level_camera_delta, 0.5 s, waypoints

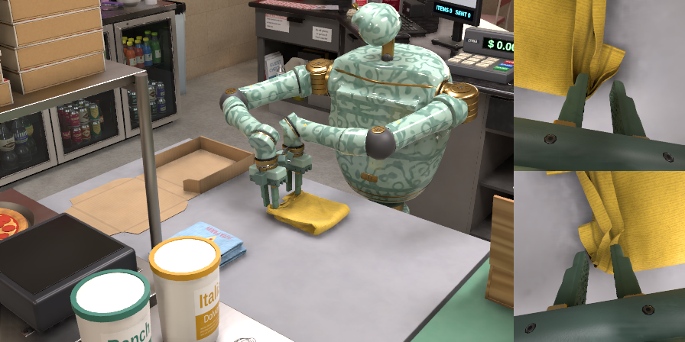R 32 925 1705, 10 99 -7, 76 -12 -64, 25. L 106 926 1803, 2 100 -3, -77 3 64, 25. Base. Camera 1810, -1 43 90, 100 1 0

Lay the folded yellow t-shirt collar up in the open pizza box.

R508454493512500514508 L507456495509500511508 B500500500
